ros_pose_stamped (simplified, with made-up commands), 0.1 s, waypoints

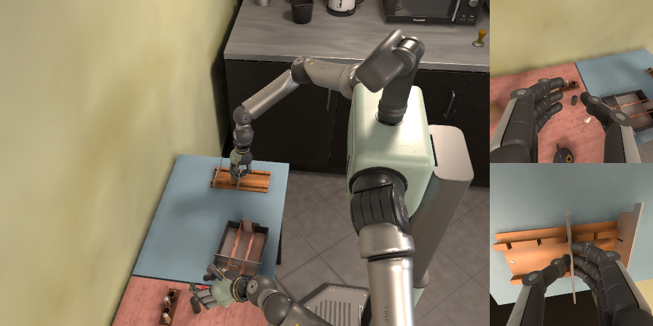R 530 -341 875, 12 0 -99, 99 0 12, 0, tips 0 -7 144, 23 7 146, 0 7 146, -23 7 147. L 503 300 1112, 77 -27 -58, -33 -94 -1, 26, tips 0 23 145, 23 -21 146, 0 -21 146, -23 -21 146. Base. Camera 233 844 2208, 15 -68 -72, -98 -17 -5
right_pose: {position: {x: 0.5299, y: -0.3415, z: 0.8753}, orientation: {x: 0.706, y: 0.706, z: 0.045, w: 0.042}}
right_gripper: {position: 0.0000}
right_thumb: {thumb_x: 0.0000, thumb_y: -0.0074, thumb_z: 0.1444}
right_index: {index_x: 0.0230, index_y: 0.0073, index_z: 0.1460}
right_middle: {middle_x: 0.0000, middle_y: 0.0068, middle_z: 0.1465}
right_ring: {ring_x: -0.0230, ring_y: 0.0066, ring_z: 0.1466}
left_pose: {position: {x: 0.5033, y: 0.3002, z: 1.1115}, orientation: {x: 0.874, y: -0.153, z: 0.455, w: 0.073}}
left_gripper: {position: 0.0263}
left_thumb: {thumb_x: 0.0000, thumb_y: 0.0230, thumb_z: 0.1451}
left_index: {index_x: 0.0230, index_y: -0.0208, index_z: 0.1464}
left_middle: {middle_x: 0.0000, middle_y: -0.0210, middle_z: 0.1465}
left_ring: {ring_x: -0.0230, ring_y: -0.0210, ring_z: 0.1462}
base: {forward: 0.0000, left: 0.0000, turn_left: 0.000}

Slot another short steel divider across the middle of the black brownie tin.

right_pose: {position: {x: 0.5303, y: -0.3409, z: 0.9009}, orientation: {x: 0.702, y: 0.709, z: 0.048, w: 0.047}}
right_thumb: {thumb_x: 0.0000, thumb_y: 0.0225, thumb_z: 0.1243}
right_index: {index_x: 0.0230, index_y: -0.0082, index_z: 0.1379}
right_middle: {middle_x: 0.0000, middle_y: -0.0103, middle_z: 0.1376}
right_ring: {ring_x: -0.0230, ring_y: -0.0114, ring_z: 0.1375}
left_pose: {position: {x: 0.5031, y: 0.3000, z: 1.1116}, orientation: {x: 0.874, y: -0.154, z: 0.455, w: 0.073}}
left_gripper: {position: 0.0268}
left_thumb: {thumb_x: 0.0000, thumb_y: 0.0230, thumb_z: 0.1455}
left_index: {index_x: 0.0230, index_y: -0.0201, index_z: 0.1460}
left_middle: {middle_x: 0.0000, middle_y: -0.0211, middle_z: 0.1464}
left_ring: {ring_x: -0.0230, ring_y: -0.0209, ring_z: 0.1459}
base: {forward: 0.0001, left: 0.0005, turn_left: 0.000}
